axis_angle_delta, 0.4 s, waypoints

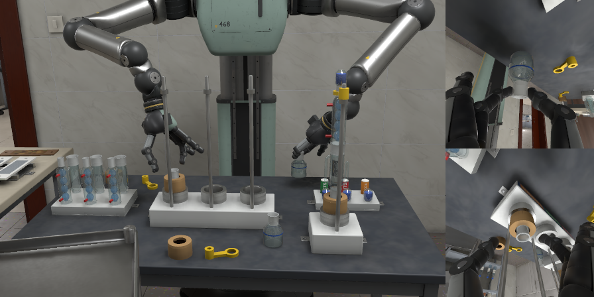R 522 -183 163, 22 24 -95, -72 69 0, 71, tips 0 -46 145, 23 100 132, 0 43 147, -23 101 131. L 298 192 117, -43 -51 -75, 76 -65 0, 20, tips 0 21 144, 23 -83 143, 0 -17 146, -23 -88 141. Base. Camera 1784 105 611, -95 -10 -31, -10 99 -3

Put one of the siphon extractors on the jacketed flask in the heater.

right position: -1.9 -7.1 3.2; rotation: 0.02 -0.03 1.00 14.7; gripper: 5.0; thumb: 0.0 1.0 0.0; index: 0.0 0.3 -0.3; middle: 0.0 -1.1 0.0; ring: 0.0 0.2 -0.2
left position: 5.7 -3.7 3.7; rotation: -0.01 0.03 1.00 15.4; gripper: 0.5; thumb: 0.0 -1.2 -0.4; index: 0.0 0.3 0.1; middle: 0.0 1.8 -0.7; ring: 0.0 -0.1 0.0
base: 0.0 0.0 0.0
